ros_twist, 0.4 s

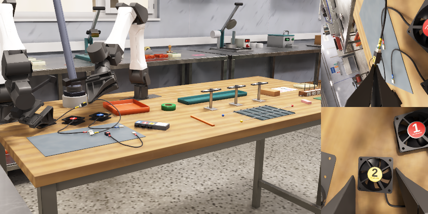R 183 -218 16, -25 37 -89, 90 43 -7, 75. L 293 -94 84, 74 -48 -47, -22 49 -84, 3. Camera 1400 -715 369, -74 63 -24, 64 76 1

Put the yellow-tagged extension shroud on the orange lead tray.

right_twist: {linear: {x: -0.002, y: 0.002, z: -0.001}, angular: {x: 0.01, y: 0.02, z: 0.00}}
right_gripper: {position: 0.057}
left_twist: {linear: {x: 0.000, y: 0.000, z: 0.000}, angular: {x: 0.00, y: 0.00, z: 0.00}}
left_gripper: {position: 0.000}
